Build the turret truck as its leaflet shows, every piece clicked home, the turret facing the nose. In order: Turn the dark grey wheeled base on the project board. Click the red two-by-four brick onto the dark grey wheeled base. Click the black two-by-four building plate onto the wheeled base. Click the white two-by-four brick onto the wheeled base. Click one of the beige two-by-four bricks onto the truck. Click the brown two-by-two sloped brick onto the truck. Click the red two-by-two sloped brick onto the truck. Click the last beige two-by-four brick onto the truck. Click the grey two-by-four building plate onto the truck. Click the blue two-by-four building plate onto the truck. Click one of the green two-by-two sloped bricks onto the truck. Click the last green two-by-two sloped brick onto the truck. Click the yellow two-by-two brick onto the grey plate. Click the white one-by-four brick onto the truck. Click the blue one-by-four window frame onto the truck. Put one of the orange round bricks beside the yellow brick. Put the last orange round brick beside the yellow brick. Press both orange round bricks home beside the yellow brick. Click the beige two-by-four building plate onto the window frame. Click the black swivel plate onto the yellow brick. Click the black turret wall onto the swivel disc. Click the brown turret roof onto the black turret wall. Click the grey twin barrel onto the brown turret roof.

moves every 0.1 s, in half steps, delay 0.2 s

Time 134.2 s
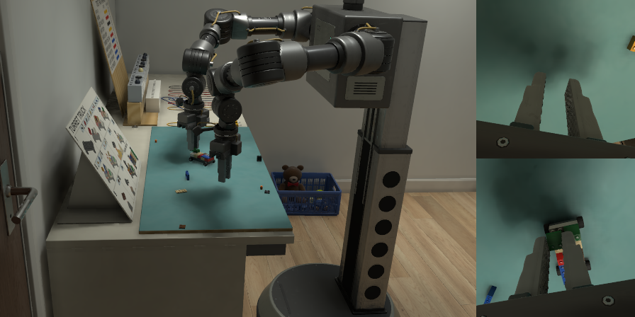C523 R469664660500600500562500579015e486568712 L496663596500600500544500590022e515567545

R502502500
R502502500
hold
hold
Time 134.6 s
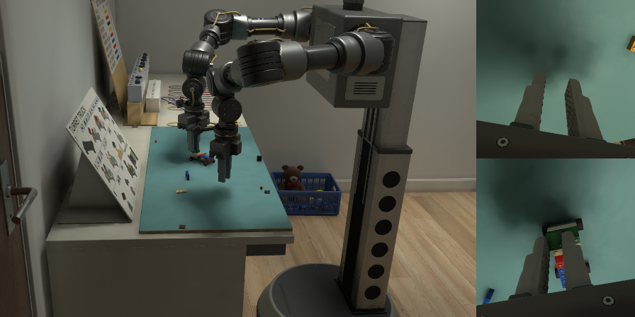C523 R470665660500600500562500579015e486569712 L496663596500600500544500590022e515567545

R500500500500500500510
R500500500500500500505
hold
hold
